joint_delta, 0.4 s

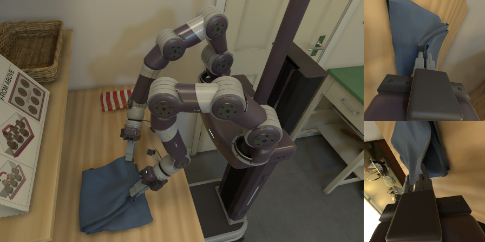R joints -7 19 82 57 95 39 -59, 453 0 931, 26 66 -70, -25 -65 -71, 3. L joints -17 52 31 116 19 -67 97, 450 143 910, 75 9 -66, 65 5 75, 9. Torso joints 817. Base. Camera 450 596 1755, -22 -66 -72, -97 25 7

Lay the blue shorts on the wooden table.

R497496519497517500480497 L501508511499493483504498 B500500500
